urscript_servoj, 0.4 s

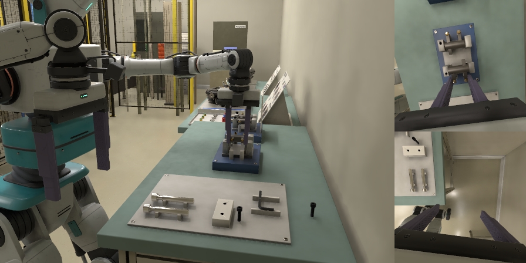R joints 109 65 -90 105 -78 105 -139, 421 -340 1029, 0 0 -100, 0 -100 0, 128. L joints 90 31 -80 68 85 -100 -45, 573 232 948, -1 3 -100, 99 15 0, 45. Torso joints 336. Base. Camera 823 -803 1282, -34 90 -28, 94 35 0
servoj([1.8946, 1.1431, -1.5631, 1.8285, -1.3588, 1.8263, -2.4284]) # right
rq_move(0) # right
servoj([1.5646, 0.5495, -1.3994, 1.1937, 1.4874, -1.7468, -0.7819]) # left
rq_move(166) # left
set_torso([0.336])
set_base([0.000, 0.000, 0.0000])

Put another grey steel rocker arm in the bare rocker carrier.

servoj([1.5590, 0.5521, -1.4235, 1.1971, 1.4922, -1.7211, -0.7796]) # left
rq_move(186) # left
